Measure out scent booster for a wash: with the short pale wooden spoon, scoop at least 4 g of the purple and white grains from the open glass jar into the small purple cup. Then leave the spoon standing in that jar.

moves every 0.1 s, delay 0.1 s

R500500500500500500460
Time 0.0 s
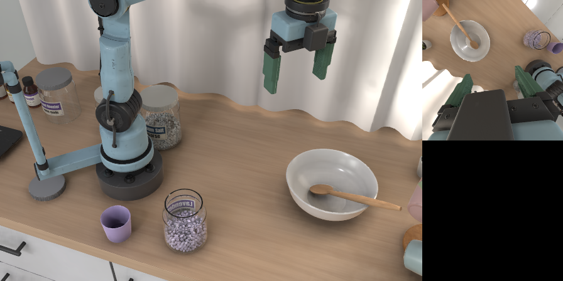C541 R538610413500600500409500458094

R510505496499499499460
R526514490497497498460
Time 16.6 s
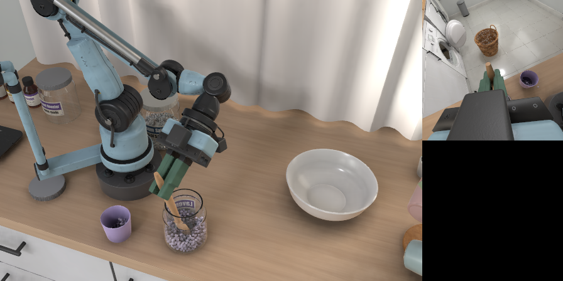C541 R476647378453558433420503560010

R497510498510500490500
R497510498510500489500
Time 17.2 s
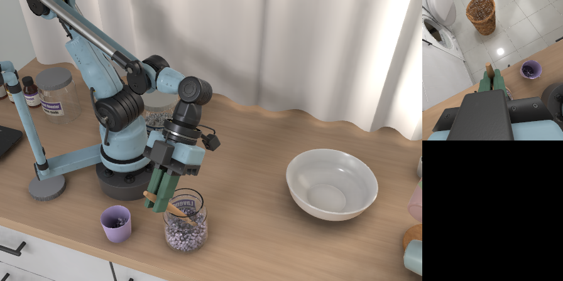C541 R474653376467579449421507561010

R493497493509499491500
R491497492510500490500
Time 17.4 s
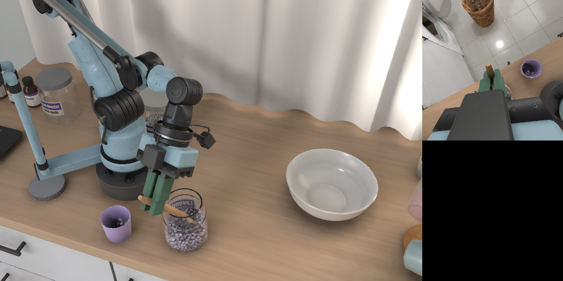C541 R472653375473585454422508562010

R490498490511500489500
R488500488512500488500
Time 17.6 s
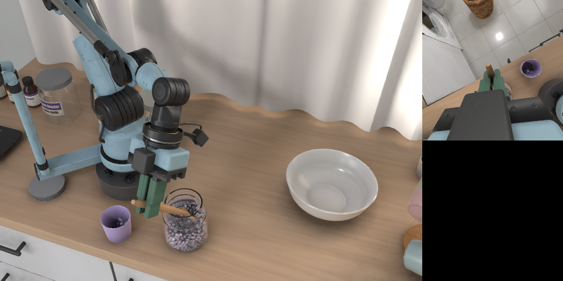C541 R470653373479590461423509563010

R487502488513500487500
R486504487512500487500
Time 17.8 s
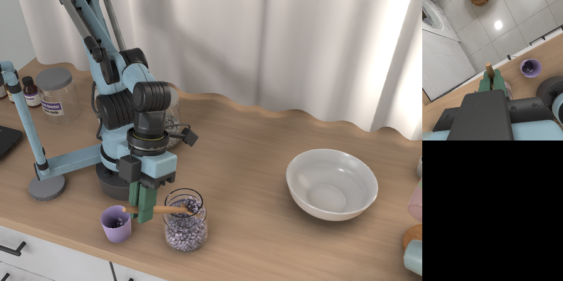C541 R468653370488595470423511563010

R486506487512500488500
R487508487512500489500
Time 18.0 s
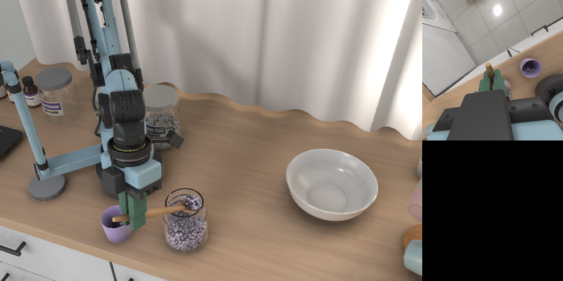C541 R465654367498598479425513564010

R488510488512500489500
R490510490511500489500
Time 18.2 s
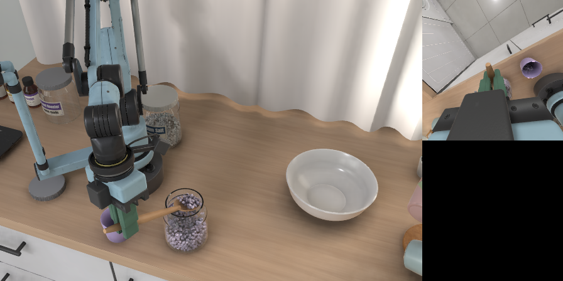C541 R463656365507599488426513566010

R492510493511500489500
R495508496511500489500
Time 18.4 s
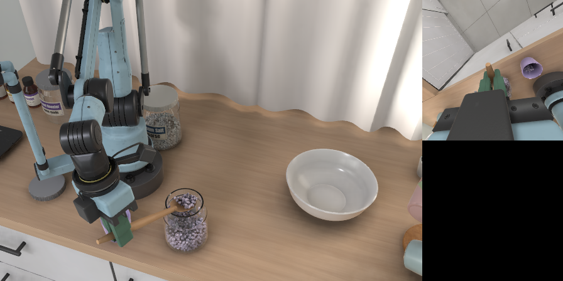C541 R460658363515599496427514567010

R497506498511500489500
R499503499507500493500
